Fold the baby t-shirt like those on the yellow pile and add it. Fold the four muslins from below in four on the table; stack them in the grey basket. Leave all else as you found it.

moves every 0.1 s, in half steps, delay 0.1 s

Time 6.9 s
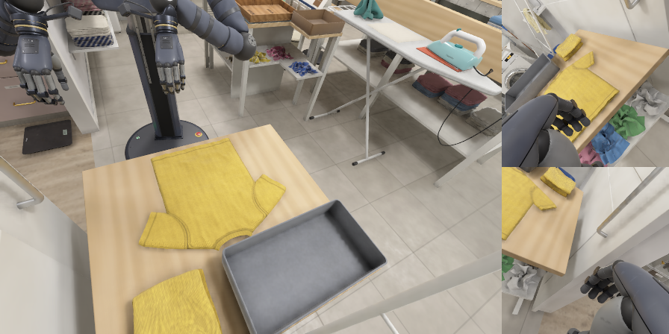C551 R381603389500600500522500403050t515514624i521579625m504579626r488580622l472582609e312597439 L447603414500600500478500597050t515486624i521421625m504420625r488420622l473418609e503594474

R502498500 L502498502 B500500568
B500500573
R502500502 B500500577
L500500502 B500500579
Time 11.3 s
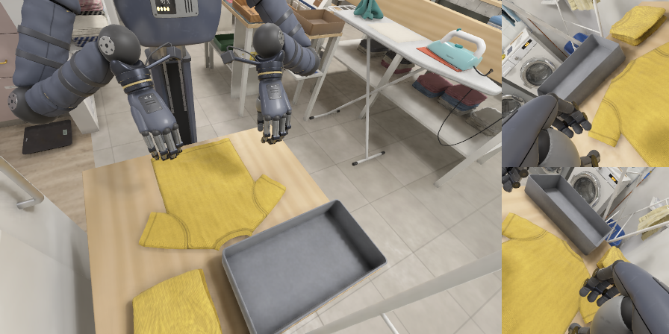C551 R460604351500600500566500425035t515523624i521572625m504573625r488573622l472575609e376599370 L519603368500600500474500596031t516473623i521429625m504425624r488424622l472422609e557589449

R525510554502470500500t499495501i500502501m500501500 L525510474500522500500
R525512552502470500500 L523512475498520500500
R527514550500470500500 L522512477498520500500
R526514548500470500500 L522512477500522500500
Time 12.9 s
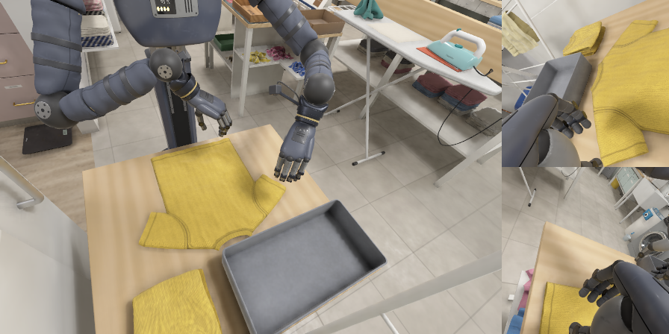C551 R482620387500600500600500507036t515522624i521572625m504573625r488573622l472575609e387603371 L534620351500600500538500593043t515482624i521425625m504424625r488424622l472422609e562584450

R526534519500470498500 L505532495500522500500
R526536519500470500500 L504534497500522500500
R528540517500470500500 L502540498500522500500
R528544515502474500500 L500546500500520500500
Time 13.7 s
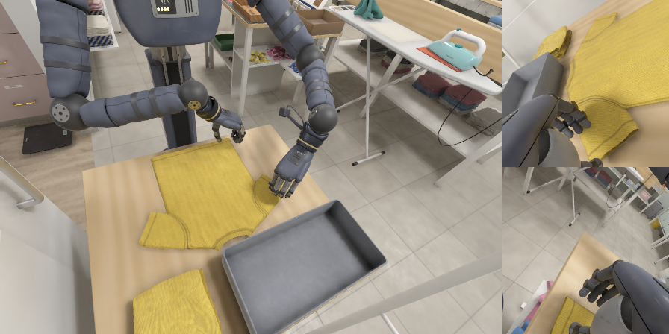C551 R493636394499600500590500544036t515522624i521572625m504573625r488573622l472575609e395603371 L536636350500600500562500579043t515482624i521425625m504424625r488424622l472422609e558587446

R500502500500500500500 L500500500
R500500500
hold
R500502498 L500502500
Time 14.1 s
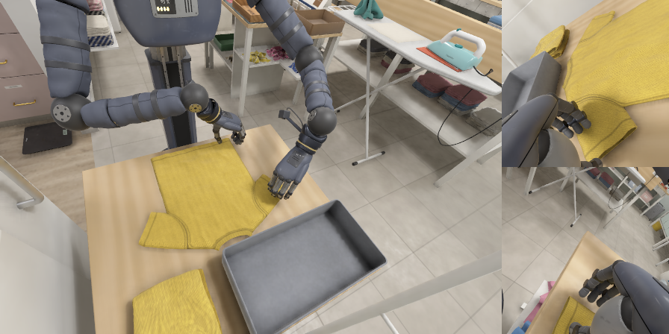C551 R493638394500600500589500545036t515522624i521572625m504573625r488573622l472575609e395603371 L536638350500600500562500578043t515482624i521425625m504424625r488424622l472422609e558587446

R498504498 L500506500
R498508500 L498510498
R498512500 L497512496
R500514500 L497512496
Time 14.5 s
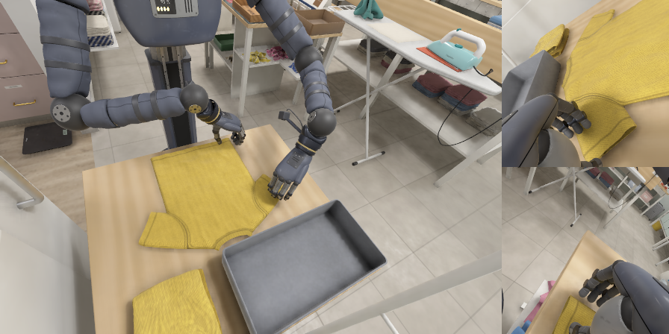C551 R493639394500600500589500545036t515522624i521572625m504573625r488573622l472575609e395603371 L535639350500600500562500578043t515482624i521425625m504424625r488424622l472422609e557588446

R500514498 L498512498
R500510500 L500510500
R498506500 L500508500
R498506500
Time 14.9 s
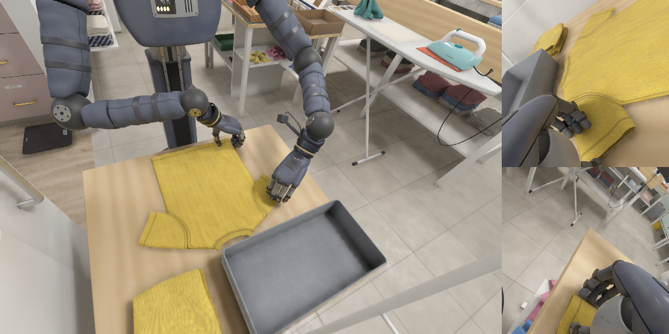C551 R493641394500600500589500545036t515522624i521572625m504573625r488573622l472575609e395604372 L535641349500600500562500578042t515482624i521425625m504425625r488424622l472422609e556588445

hold
hold
R498506498t501504500i500495500m500496500r500495500l500495500 L500508498t500495500i500504500m500504500r500505500l500505500
R495506497 L497506496
R493504495i500495500m500496501r500495500l500495500 L497506496t500495500i500504500m500504500r500505500l500505500
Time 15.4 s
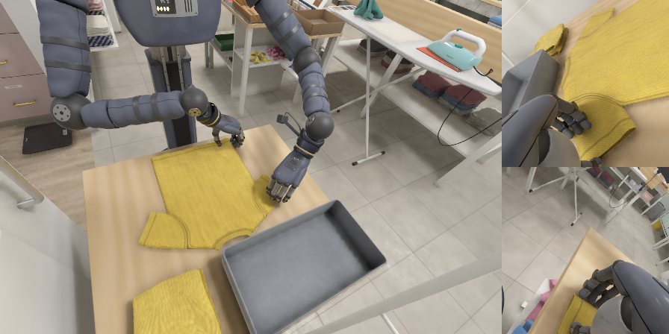C551 R492641394500600500589500545032t514523624i521570626m504571625r488570622l472572609e394604372 L535641349499600499562501578037t515479624i521428625m504427625r488427622l472425609e556589445

Rt501503501i500495500m500496501r500495500l500495500 L497506496t500496500i500504500m500504500r500505500l500505500
R495504497t500503501i500495500m500495500r500495500l500495500 L497506496t500496500i500504500m500504500r500505500l500505500
R493504497i500494500m500494500r500495500l500495500 L497506496t500496500i500504500m500504500r500505500l500505500
R493506497t500505500i500494500m500494500r500494500l500495500 L497504496t500496500i500504500m500504500r500505500l500505500
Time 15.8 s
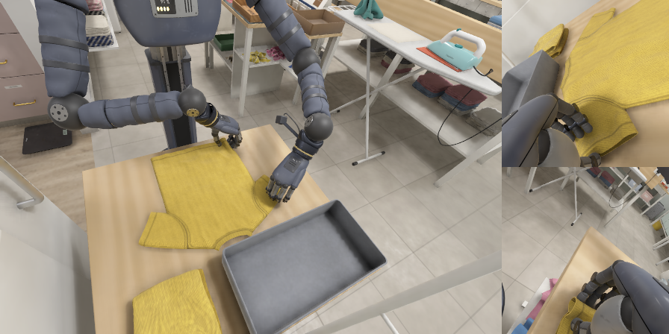C551 R491641393500600500589500545021t515528624i521563626m504565626r488564622l472566609e393604372 L534641348500600500562501578027t515474624i521433625m504433625r488433622l472431609e556589444

R493506497t500505500i500494500m500495500r500494500l500495500 L497504496t500496500i500504500m500504500r500505500l500505500
R493504495t501505500i500494500m500494500r500494500l501495500 L497504496t500496500i500504501m500504501r500505500l500505500
Rt500505500i500494500m500494500r500494500l501495500 L497504496t500496500i500503501m500504501r500505500l500505500
R498504498t500504500i500494500m500494500r500494500l500495500 L497504496t500496500i500504500m500504500r500505500l500505500
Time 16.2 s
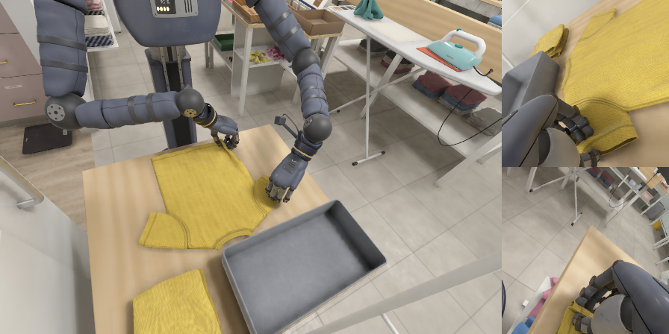C551 R490641393500600500589500545008t515534624i521556626m504558626r488557622l472560609e392603371 L533641347500600500562500578017t515470624i521438625m504438625r488439622l472437609e555589443

Rt500505500i500493499m500494499r500494500l500495500 L497504496t500495500i500506500m500505500r500505500l500505500
Rt500506500i500493498m500494499r500494499l500495500 Lt500495500m500505500r500505500l500505500
Ri500494498m500494499r500495499l500495500 Lt500495500i500505500m500505500r500505500l500505500
Rt500502499m500494500l500495500 Lt500495500i500506500m500505500r500506500l501505500
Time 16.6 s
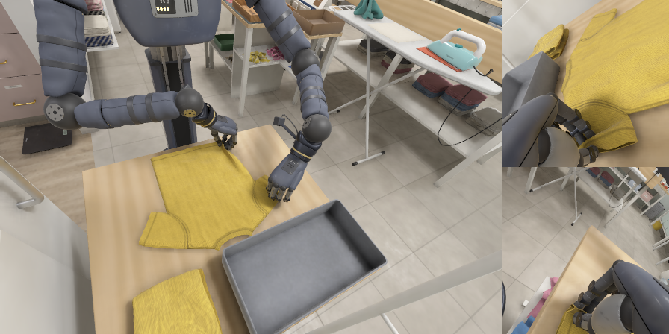C551 R490641393500600500589500545000t515536626i521551626m504552626r487549622l472553609e392603371 L532641346500600500562500578006t515465625i521444626m504444625r488446622l472444609e555589442

Rt501513496i499494498m500497498 Lt500495500i500506500m500505500r500506500l501505500
Rt503529488i498485494m501494496 Lt500494500i500507499m500505500r500505500l500505500
Rt506542478i497478489m501490493 Lt500492499i500507498m500506499
Rt506544475i496477488m501489493 Lt500494499i500504499m500502500
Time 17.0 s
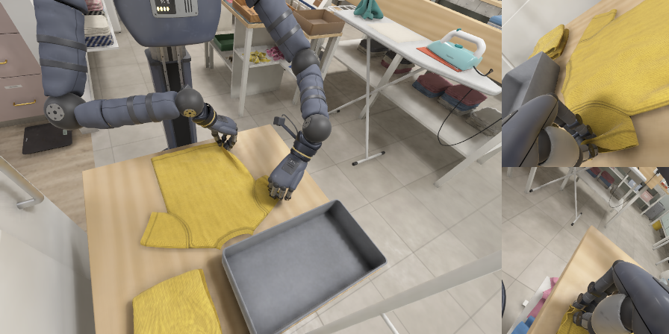C551 R490641393500600500589500545000t515537625i524549625m504550625r488547621l472549609e392603371 L532640346500600500562500578000t515463626i521448626m504448626r488452622l472450609e555589442

R500506500 Lt502479492i499512495m500505497
Ri496476487 Lt504464483i498520491m501509495
Rt507542476i497475487 Lt506454474i497526487m501512493
hold
Rt507542476m503489494
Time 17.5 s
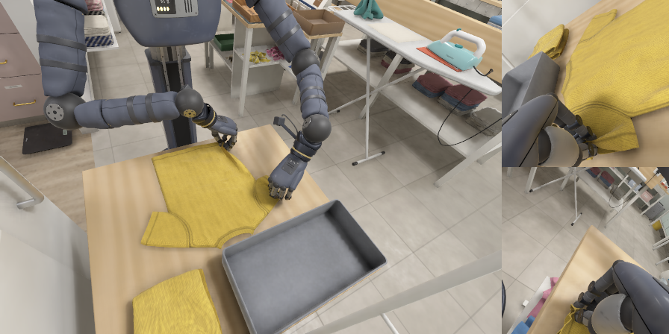C551 R490641393500600500589500545000t514539624i522551626m502549625r487547621l472549609e391603371 L532641346500600500562500578000t514462626i521449626m504450625r488453622l472451609e555589442

R500504500 L502500500
R498500500502500498500t507542476 L498492498502502498500
R498496498 L493480495502506498500
R495490497503500495500 L486466491504508497500
R493486497503500495500 L480458490505508497500
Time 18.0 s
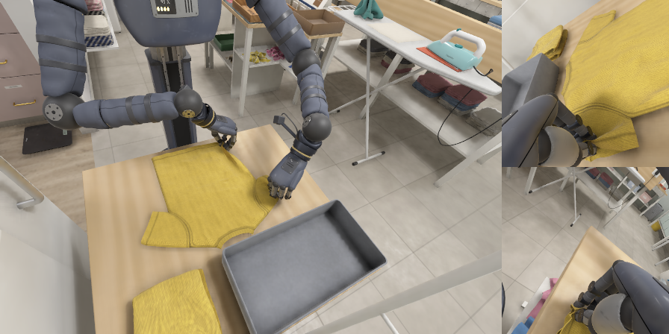C551 R489641393501600500589499545000t514540624i521552626m502549625r488547621l472549609e391603371 L532639346501600501563499578000t514461625i521448626m503450625r488453622l472451609e555588441

R491486498503500493500 L475458489505506495500
R491486498503500493500 L475464487505508495500t507456474
R491488498503500495500 L475468487505508495500
R491490496503500495500 L472474485505508495500
